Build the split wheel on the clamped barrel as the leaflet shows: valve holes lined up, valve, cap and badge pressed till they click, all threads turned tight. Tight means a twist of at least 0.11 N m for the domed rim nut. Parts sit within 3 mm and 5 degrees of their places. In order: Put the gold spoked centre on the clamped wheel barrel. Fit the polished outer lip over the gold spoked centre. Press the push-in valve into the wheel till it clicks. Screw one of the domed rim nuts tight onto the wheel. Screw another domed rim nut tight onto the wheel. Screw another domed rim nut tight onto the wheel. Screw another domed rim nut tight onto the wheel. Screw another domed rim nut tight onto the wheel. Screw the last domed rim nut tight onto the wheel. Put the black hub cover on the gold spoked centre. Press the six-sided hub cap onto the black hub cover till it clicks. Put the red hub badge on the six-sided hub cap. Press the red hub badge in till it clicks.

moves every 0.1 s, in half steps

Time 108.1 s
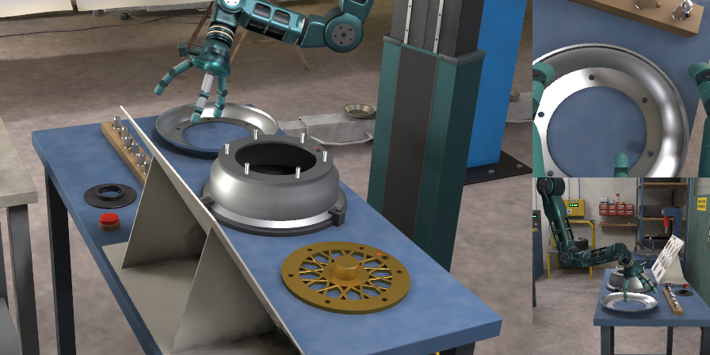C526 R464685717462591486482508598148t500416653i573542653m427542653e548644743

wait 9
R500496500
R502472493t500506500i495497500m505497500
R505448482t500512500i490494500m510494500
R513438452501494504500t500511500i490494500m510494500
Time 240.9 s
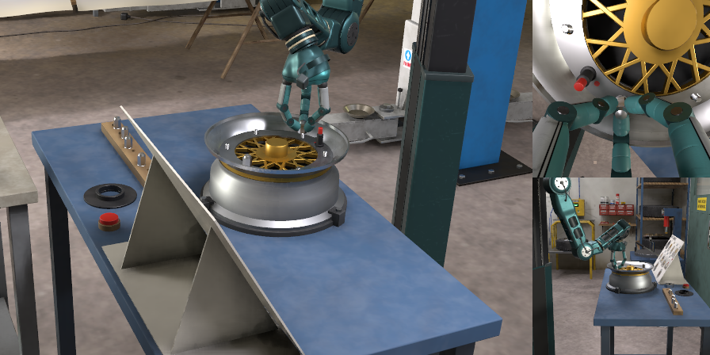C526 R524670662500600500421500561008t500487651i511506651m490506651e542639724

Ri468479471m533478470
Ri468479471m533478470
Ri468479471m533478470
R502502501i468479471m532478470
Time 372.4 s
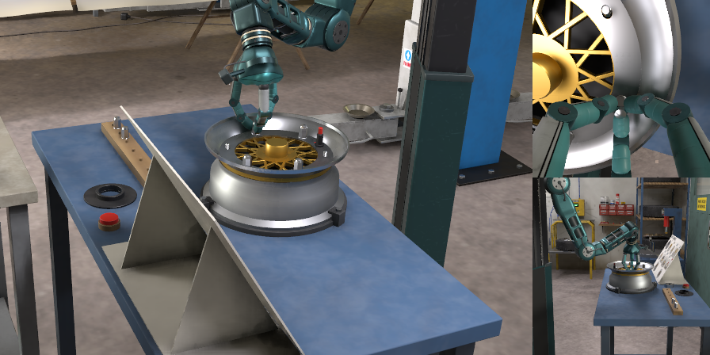C526 R500671665500600500480500598010t500487652i511506652m488507651e536638726

R500500500500614500500i483490489m517490489
R500498500499606502500t500511494i487492492m513492492
R500490500499566502500t500504499i495497498m505497498
R500484500499518502500t500499500i501500500m499500500
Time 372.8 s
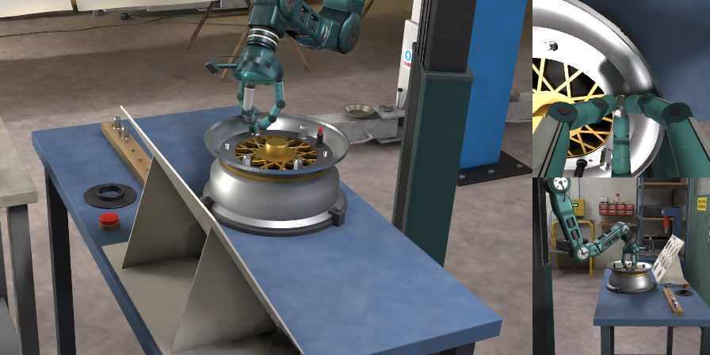C526 R500671665500600500538500592011t500486653i511506652m487507652e543641729

R499484498500462500500t500499500i501501500
R500488500500420500500t500498499i501501499m499501499
R499496502502398499500t500497500i502501500m498501500
R501502502502392499500t500495500i505503500m496502500
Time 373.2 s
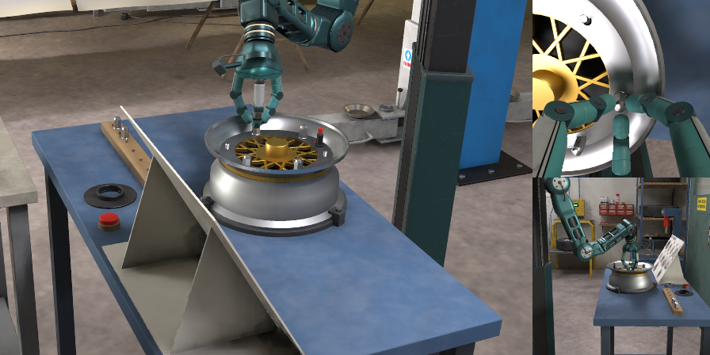C526 R500668665499600500483500599015t500484652i513507652m486508652e539639727

R500510500500392500500
R499518498499400498500t500503500i498499501m501499501
R499514498499436498500i497498501
R500504500499474498500
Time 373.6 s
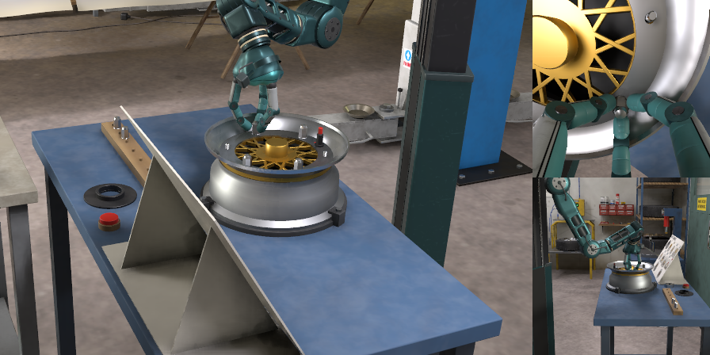C526 R500671664500600499432500574015t500485652i513508653m485508653e532636723

R501500502t500505500i495497500m504497500
Rt500499500i495497500m505497500
Rt500501499i498499499m501499499
Rt500513493i484491489m516491490
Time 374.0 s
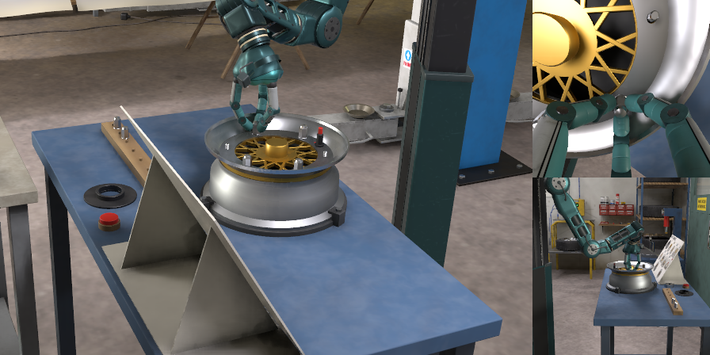C526 R500671665500600499432500573013t500485652i512507653m487507653e532636722

Rt500525485i471483476m529483477
Rt500532478i463478464m537479465
Rm536479466
Ri464479466m536479467
hold
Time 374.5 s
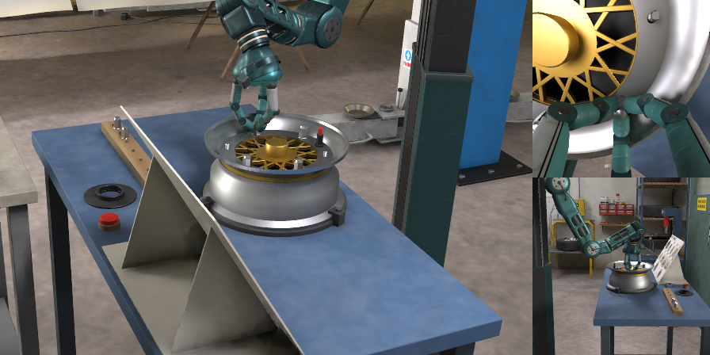C526 R500671664500600500432500573008t500488651i510506652m489506651e532636723

hold
R500498500501502502500
R500498500501514502500
R500498500500528500500
R498498501500542500500
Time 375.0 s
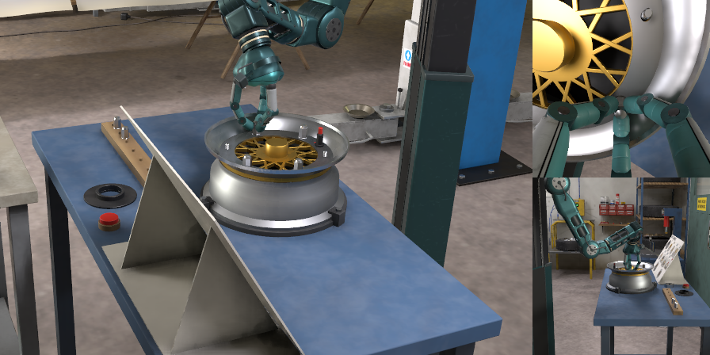C526 R500671664500600500440500580008t500488651i510506652m489506651e533636723

R498498501500552500500
R500498500498556501500
R500498500498558501500
R500498500500558500500
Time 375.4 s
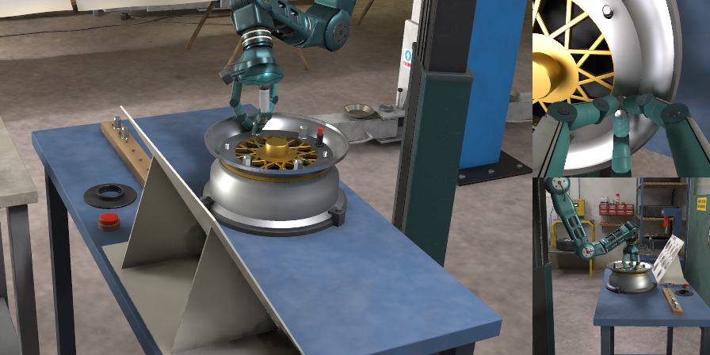C526 R500671665500600500474500597008t500488651i510506652m489506651e537639727

R500498500500558500500
R500498500500558500500
R500498500498558501500
R500498500498558501500
